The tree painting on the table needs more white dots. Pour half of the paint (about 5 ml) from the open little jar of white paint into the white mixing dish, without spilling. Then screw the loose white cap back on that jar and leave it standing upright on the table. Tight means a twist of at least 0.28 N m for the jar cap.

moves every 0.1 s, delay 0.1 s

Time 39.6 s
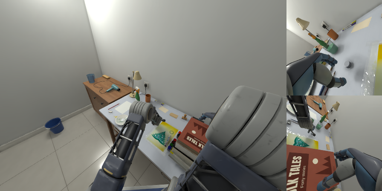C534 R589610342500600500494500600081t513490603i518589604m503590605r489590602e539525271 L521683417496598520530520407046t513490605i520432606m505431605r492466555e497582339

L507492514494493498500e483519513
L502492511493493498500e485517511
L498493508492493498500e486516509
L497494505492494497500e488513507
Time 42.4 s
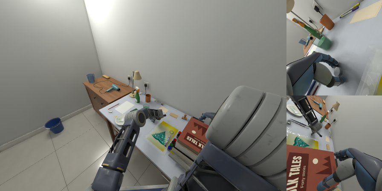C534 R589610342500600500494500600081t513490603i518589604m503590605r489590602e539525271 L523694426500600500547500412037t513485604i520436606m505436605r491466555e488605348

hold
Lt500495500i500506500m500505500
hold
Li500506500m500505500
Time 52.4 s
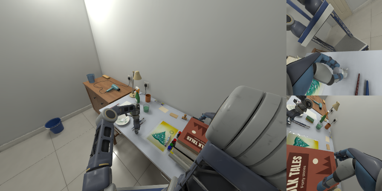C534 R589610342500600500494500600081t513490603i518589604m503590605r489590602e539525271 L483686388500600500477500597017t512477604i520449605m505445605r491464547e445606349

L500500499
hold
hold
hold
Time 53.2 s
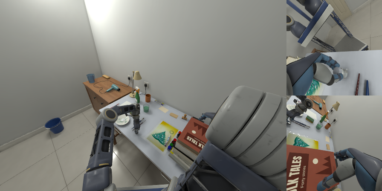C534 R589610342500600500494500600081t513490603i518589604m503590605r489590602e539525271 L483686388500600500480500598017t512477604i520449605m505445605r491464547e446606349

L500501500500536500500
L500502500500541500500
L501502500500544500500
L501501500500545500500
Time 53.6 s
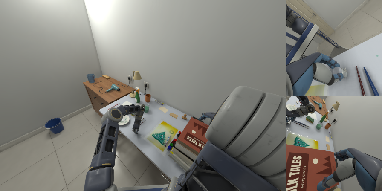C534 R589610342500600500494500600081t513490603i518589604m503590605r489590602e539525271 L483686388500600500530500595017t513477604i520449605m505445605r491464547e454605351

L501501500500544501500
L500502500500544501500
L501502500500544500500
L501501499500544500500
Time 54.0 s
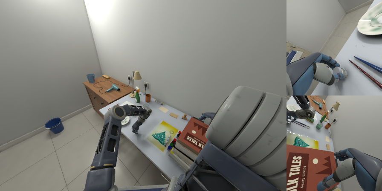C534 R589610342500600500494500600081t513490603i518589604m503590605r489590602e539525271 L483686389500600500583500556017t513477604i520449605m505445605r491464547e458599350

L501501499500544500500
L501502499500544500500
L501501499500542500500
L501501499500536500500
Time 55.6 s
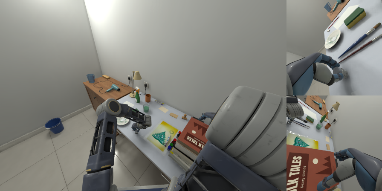C534 R589610342500600500494500600081t513490603i518589604m503590605r489590602e539525271 L484686389500600500589500455017t513477604i520448605m505445605r491464547e454585346

L500503498500524500500t501473489
L500504498500535499500
L501504498499542499500
L501504497499544500500
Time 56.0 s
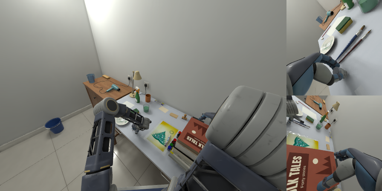C534 R589610342500600500494500600081t513490603i518589604m503590605r489590602e539525271 L484686389500600500570500429016t512476604i520449605m505445605r491464547e450581344

L500504497500545500500
L500504497500545500500
L500504496499545500500
L500504496499545499500
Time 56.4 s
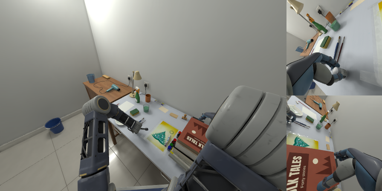C534 R589610343500600500494500600081t513490603i518589604m503590605r489590602e539525271 L484686389499600501511501401016t511476604i520450605m505445605r491464547e441575339

L500504496499545499500
L500504496499545500500
L499504496500546500500t504473489
L499504496499546499500
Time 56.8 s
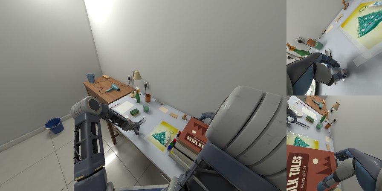C534 R589610343500600500494500600081t513490603i518589604m503590605r489590602e539525271 L485686389499600500446500416016t511476604i520450605m505445605r491464547e432575336

L499504497499545499500
L499504497499545500500
L498505496500545500500
L498505497500545500500
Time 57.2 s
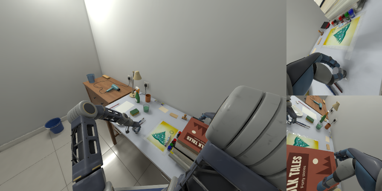C534 R589610343500600500494500600081t513490603i518589604m503590605r489590602e539525271 L484686388500600500405500469016t512476604i520450605m505445605r491464547e425582336

L498504497499545500500
L498504497499545500500
L499505498499546500500
L499505498499546501500
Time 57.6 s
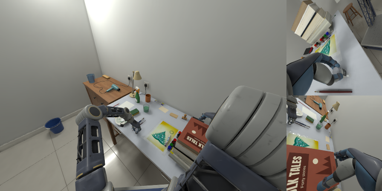C534 R589610343500600500494500600081t513490603i518589604m503590605r489590602e539525271 L484687388500600501406500535016t512476604i520450605m505445605r491464547e429593342

L499505498500545501500
L499505498500545500500
L499504498499545501500
L499505499500545501500
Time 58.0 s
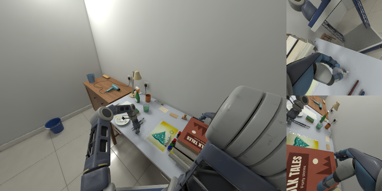C534 R589610342500600500494500600081t513490603i518589604m503590605r489590602e539525271 L483687388501600501450500586016t512476604i520450605m505445605r491464547e442602348

L499505499500545501500
L500505499499541501500
L500505499499535501500
L500504498500523500500
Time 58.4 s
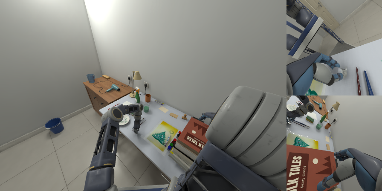C534 R589610342500600500494500600081t513490603i518589604m503590605r489590602e539525271 L483687389500600500512500599016t512476604i520450605m505445605r491464547e455604351

L500504498
hold
hold
hold
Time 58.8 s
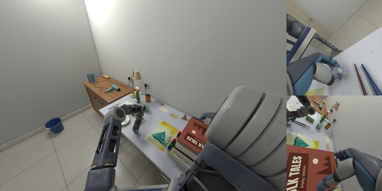C534 R589610342500600500494500600081t513490603i518589604m503590605r489590602e539525271 L483687389500600500532500595016t513476604i520450605m505445605r491464547e457603351

hold
hold
hold
Ri501500500r500489501
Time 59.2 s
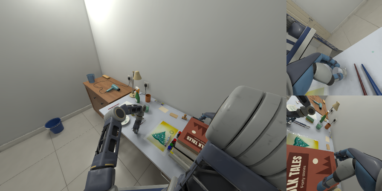C534 R589610343500600500494500600081t513490603i518589604m503590605r489590602e539525271 L483687389500600500532500595016t513476604i520450605m505445605r491464547e457603351

Rm501500500r500467495
Ri502500500m502500500r501448474 Lt504473488
Rr502455458
Rr502476459
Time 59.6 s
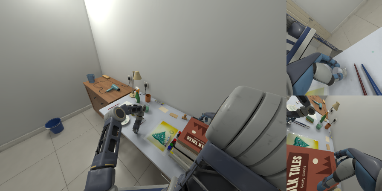C534 R589610342500600500494500600081t513490603i519589604m505590605r490547590e539525271 L483687389500600500532500595016t513476604i520450605m505445605r491464547e457603351

hold
Rr501501491
Rr500500497 L500499499
hold
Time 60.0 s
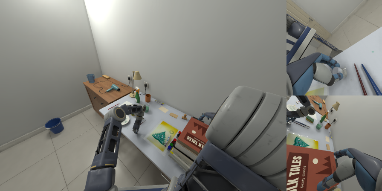C534 R589610342500600500494500600081t513489603i520589604m505590605r492534557e539525271 L483687389500600500532500595016t513476604i520450605m505445605r491464547e458603351

hold
hold
hold
L500499499
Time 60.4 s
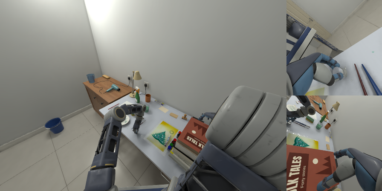C534 R588614343500600500495500600081t513489603i520589604m505590605r492534556e538529271 L482691389500600500532500595016t513476603i521449605m505445605r491464547e457607352

hold
Lt503473489i497512496m499514494
hold
R498500499t500509501i500488501m500491500 Lt501483495i498508498m500509497
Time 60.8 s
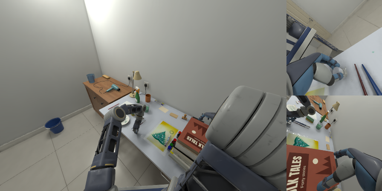C534 R589610342500600500494500600081t513489603i520589604m505590605r492534556e539525271 L483686389500600500532500595016t513476603i520449605m505445605r491464547e457603351

R492501501501501502500t500512501i500485501m500488500 Lt500497499i500502499m501502499
R483502505501501504500t500513501i500487500m500488500 Lt500502500i501499499m501498500
R472504509501502507500t500512500i500489500m500488500 Lt500503499i501497499m500496500
R463506513501503509500t500512500i500488500m500488500 L500499499t500506500i500490500m500492500r500501501
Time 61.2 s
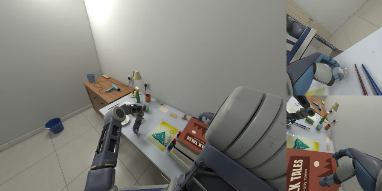C534 R585611344497600501495499600064t513500605i520575605m505579605r492534556e538525270 L483686389500600500532500595019t513478604i520448605m505444605r491464547e457603351

R457507515502504511500t500512500i500495500m500488500 L501496498t499507500i500489500m500492500r500501504
R454508516502504511500t500505500i500495500m500495500 L502493497500497500500t499504501i499493500m500497500
R453508516502504511500t500504500i500498500m500495500 L502492498500490500500r500501505
R452508516502504512500t500501500i500498500m500499500 L501494499500484500500r500501504
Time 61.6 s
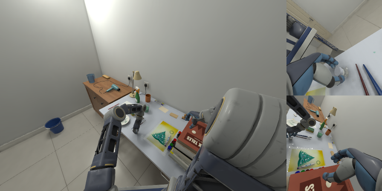C534 R567614350482598503501497600041t513513605i520566605m505566605r492534556e536525269 L483685388500600500530500595035t513484604i520437605m505436605r491465550e457602351

R453508516502504512500t501510498i500494499m500494498r500500498 L500497499500482500500r500501504
R453508516503504512500t500502500i500498500m500498500r500500499 L499499499500482500500
R453508516503504512500t500510499i500494500m500494499r500500499 L500499499500481500500
R453509516502504512500t499497501i500502501m500502501r500500501 L500499499500481500500r500500501
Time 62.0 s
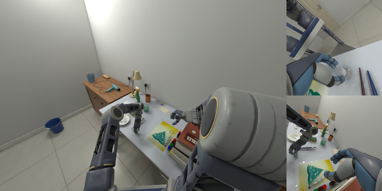C534 R545618358465593508508495600031t513518604i520561605m505562604r492534554e535525272 L484684388500600500505500600034t513484604i520437605m505438605r491466554e454602350

R453509516502504511500i500502500 L500499499500482500500
R454511515502504511500 L500499499500482500500
R455515515502504512500t500497500 L500499499500482500500
R456519514503504513500 L500499499500482500500
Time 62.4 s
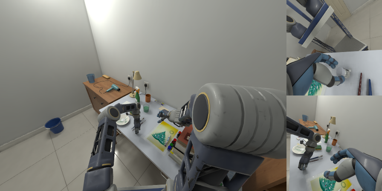C534 R524622366450586512515495599034t512516605i520563605m505563605r492534555e535526279 L484684388500600500476500597034t513484604i520437605m505438605r491466555e449601349

R459523512503505513500 L500499499500482500500
R463528509502505513500 L500499499500482500500
R469535506502505512500 L500499499501481500500
R474540504503505511500 L500499499501481500500
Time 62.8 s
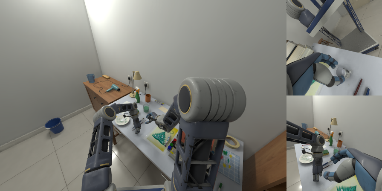C534 R505633371435574518522495597036t512515605i520563605m505564605r492534555e534531297 L484684388499600499450500587034t513484604i520437605m505438605r491466555e443599348

R480543501503504511500e496537562 L499499499500482500500
R486546498502503510500e499544561 L500499499500482499500
R491547496501503509500e499550558 L500499499500482499500
R493547495501503508500e499556553 L500499499500482500500
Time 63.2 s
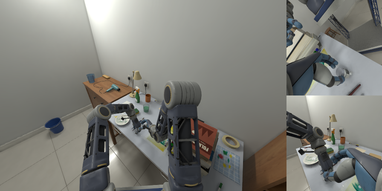C534 R494656373426562525529496596036t512515605i520563605m505564605r492534555e531550324 L483688389500600500428500569034t513484604i520437605m505438605r491466555e436600346

R495548494502503508500e500561548 L500499499500482500500
R496548494502503508500e501564542 L500499499500482500500
R496547494501502508500e502565534 L500499499500481500500
R497543499501502507500e503559525 L500499499501481500500
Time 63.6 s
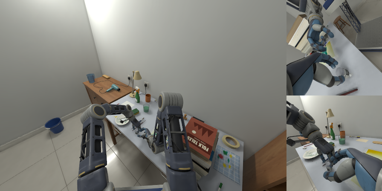C534 R491677371420552529533498594036t512515605i520563605m505564605r492534555e531577345 L483688389500600499412500547034t513484604i520437605m505438605r491466555e431596343

R500534511501502504500e504542515 L501499500501482500500
R502523522501501502500 L501499499500482500500
R504514528 L500501499500482500500
R503508527 L500503499500485499500
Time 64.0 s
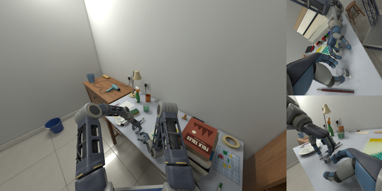C534 R491692376417546532536499593036t512515605i520563605m505564605r492534555e532596353 L483688389499600500402499520034t513484604i520437605m505438605r491466555e427592340

R498505522 L500504499500492499500
R493504516 L500503499
R489502510 L500502499
R487501506
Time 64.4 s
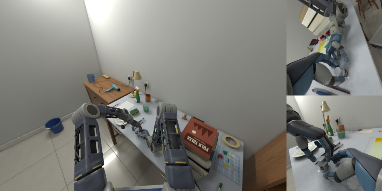C534 R490696387417546532536500593036t512515605i520563605m505564605r492534555e530598354 L483690389500600500400500505034t513484604i520437605m505438605r491466555e425591339

R488500504
R491500503
R493500502
R496500501
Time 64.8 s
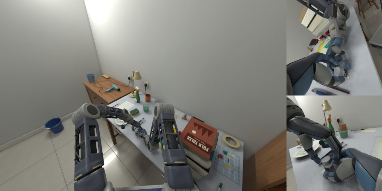C534 R485696389417546532536500593036t512515605i520563605m505564605r492534555e528598354 L483690389500600500400500506034t513484604i520437605m505438605r491466555e425592339

hold
R499499499
hold
hold
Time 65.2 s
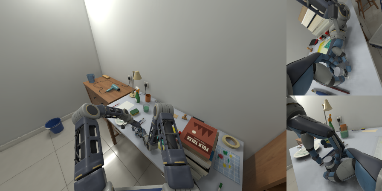C534 R484697389417546532536499593036t512515605i520563605m505564605r492534555e527598354 L483690389500600500400500506034t513484604i520437605m505438605r491466555e425592339

hold
hold
R501499498
R501498498
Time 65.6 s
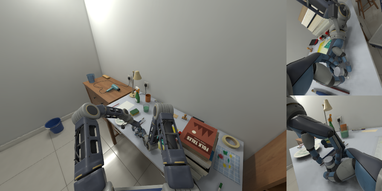C534 R484697389417546532536499593036t512515605i520563605m505564605r492534555e527598354 L483690389500600500400500506034t513484604i520437605m505438605r491466555e425592339

hold
hold
hold
Lt500495500i500504500m500504500
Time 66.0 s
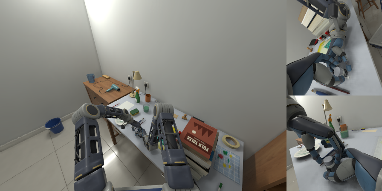C534 R484696389417546532536500593036t512515605i520563605m505564605r492534555e527598354 L483690389500600500400500506034t513484604i520437605m505438605r491466555e425592339

hold
Li500504500m500504500
Lt500496500i500504500m500504500
Lt500496500i500504500m500504500
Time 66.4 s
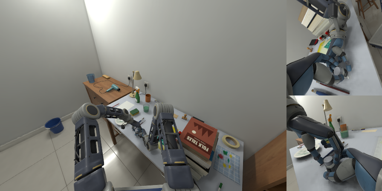C534 R484696389417546532536500593036t512515605i520563605m505564605r492534555e527598354 L483690389500600500400500506026t513480604i520441605m505442605r491466555e425592339

Lt500496500i500504500m500504500
Lt500501500i500504500m500499500
Li500502500m500499500
Lt500491498i499503499m500504498
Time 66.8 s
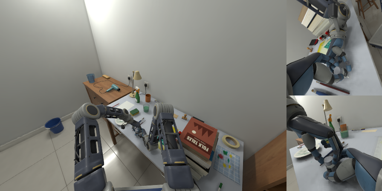C534 R484696389417546532536500593036t512515605i520563605m505564605r492534555e527598354 L483690389500600500400500506022t513479605i520445605m505444605r491466555e425592339

Lt502480494i499506498m500509497r500500498
Lt502483495i499505498m500508497
Lt501486496i499506498r500500498
Lt501484495i499507498m500509497r500500498
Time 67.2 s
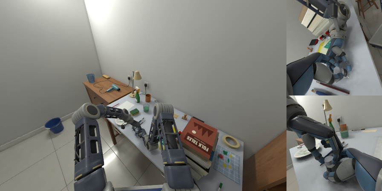C534 R484696389417546532536500593036t512515605i520563605m505564605r492534555e527598354 L483690389500600500400500506019t513476604i520445605m505444605r491466554e425592339

Lt501482494i499509497m500510496r500500498
Lr500500498
Lr500500498
L500500499i499508498r500500498
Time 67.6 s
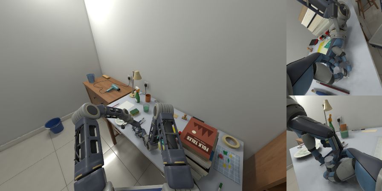C534 R484696389417546532536500593036t512515605i520563605m505564605r492534555e527598354 L483690389500600500400500506018t513476604i520446605m505444605r491466551e425592339

L500502499
L500503499r500499498
L500504499t501481493m499511496r500499498
L500503499t501478492i498509497r500499498
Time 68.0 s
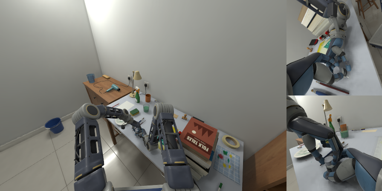C534 R484696389417546532536500593036t512515605i520563605m505564605r492534555e527598354 L483690389500600500400500506018t514476604i520446605m506444604r491466550e425592340

Lt501475490i498510496m499513495r500499498
Lt502474490i498511496
hold
hold
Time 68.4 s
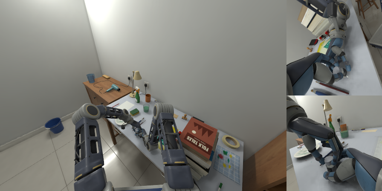C534 R484696389417546532536500593036t512515605i520563605m505564605r492534555e527598354 L483691389500600500400500506017t513476604i520447604m505445604r491464547e425592340

L500502499
Rt500505500i500495500m500495500
R500500500500500501500t500506500
R501500500i500495500m500495500
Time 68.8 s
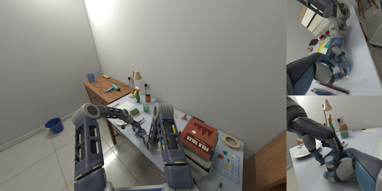C534 R484696389417546532536500593032t512517605i520561605m505562605r492534555e527599354 L483691389500600500400500506017t514476604i520447604m504445604r491464547e425592340

Rt500505500i500495500m500495500
Rt500504500i500495500m500495500
R500500499499500500500t500502500i500500499m500499500
Rt501510498i499495499m500495498r500500499 Lt501474490
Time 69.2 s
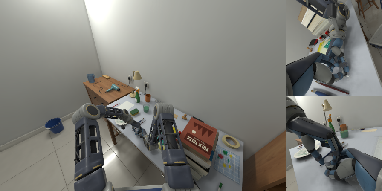C534 R484697389417545532536500593024t512521605i520558606m505558606r492534555e528599354 L483691389500600500400500506017t514476604i520447604m504445604r491464547e425592340

R500499499t502521493i499490497m500490496r500500498
Rt503530487i498484495m499485493
Rr500500497
Rt503526489m499485494
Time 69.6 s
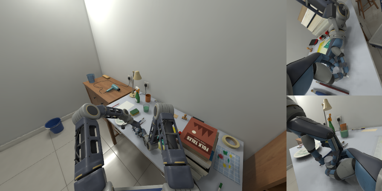C534 R484697389417545531536501593021t513523604i520557605m505557605r492534554e527598354 L483691389500600500400500506017t513476604i520447604m504445604r491464547e425592340

Rt503528488i498484495m500484494r500500498
Rr500500498
Rr500500498
Rt503523491i498488496m499488495r500500498
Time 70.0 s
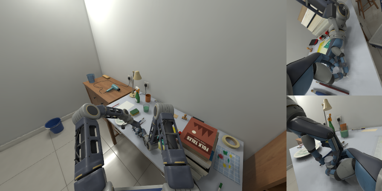C534 R484697389417545531536501593021t512523604i520556605m505557605r492534551e527598354 L484691389500600500400500506017t513475604i520447604m504445604r491464547e425592340

Rt502521493i498489497m499489496r500501498
Rr500501498 L500502499500505501500t501473488i498511496m500514494
Rr500501498 L500503499500517501500t501472488
L499503499500528500500
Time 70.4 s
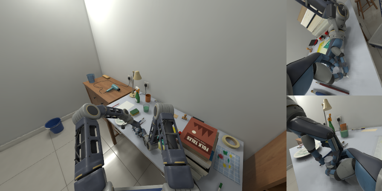C534 R484697389417545531536501593021t512523604i520556605m505557605r491535549e528598354 L484691389500600500401500512017t513475604i520447604m504445604r491464547e427594341

L499503499500532500500m500514495
Rr500501499 L500503499500527500500
L500503499500515500500
hold
